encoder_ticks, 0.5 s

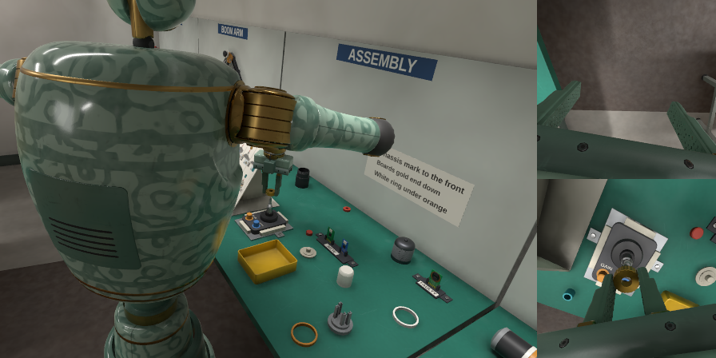R joints 78 48 -92 119 103 -100 -72, 387 -193 126, 0 -1 -100, -10 -100 1, 29. L joints 71 77 -74 112 114 -103 92, 401 400 180, 0 1 -100, -42 91 1, 110. Torso joints 371. Base. Camera -535 -384 623, 88 19 -44, 25 -97 8
2933,2596,1002,3402,3218,913,1234,29,2860,2919,1206,3320,3346,876,3090,110,371,0,0,2048

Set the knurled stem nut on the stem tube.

2918,2596,1001,3392,3198,924,1223,19,2860,2919,1207,3320,3346,876,3090,110,371,0,0,2048
